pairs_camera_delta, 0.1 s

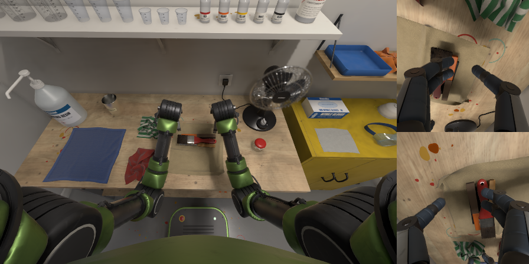R 102 -40 797, 0 46 89, -13 88 -45, 61, tips 0 -39 145, 12 39 146, -12 39 146. L -117 -41 799, 0 46 89, -17 -88 45, 30, tips 0 24 145, 12 -23 146, -12 -23 146. Base. Head 0 58. Camera 1677, 0 -53 -85

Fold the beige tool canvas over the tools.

R: position x=-8 y=-9 z=+16 rotation rx=-0.8 ry=-0.5 rz=-0.7 grip=-23 thumb thumb_x=+0 thumb_y=+12 thumb_z=+0 index index_x=+0 index_y=-12 index_z=+0 middle middle_x=+0 middle_y=-13 middle_z=+0 | L: position x=+2 y=-10 z=+17 rotation rx=-0.8 ry=+0.8 rz=+1.3 grip=-5 thumb thumb_x=+0 thumb_y=-4 thumb_z=-1 index index_x=+0 index_y=+3 index_z=-1 middle middle_x=+0 middle_y=+3 middle_z=-1 | base forward=+0 left=+0 turn_left=+0.0
